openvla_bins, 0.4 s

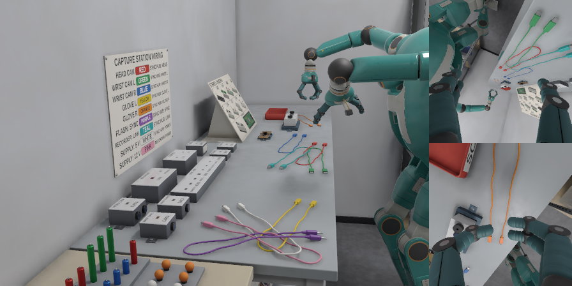R 494 -226 2369, 0 97 22, 96 -6 28, 21, tips 0 -20 129, 12 19 130, -12 19 130. L 406 -95 1480, 21 47 86, -96 29 7, 126, tips 0 75 145, 12 -74 147, -12 -74 147. Base. Camera 1275, -3 -97 -24

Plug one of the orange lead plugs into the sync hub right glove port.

128 128 128 128 128 128 44 128 128 128 128 128 128 128 128 128 128 128 128 128 128 128 255 128 128 128 128 128 128 128 128 128 137 153 122
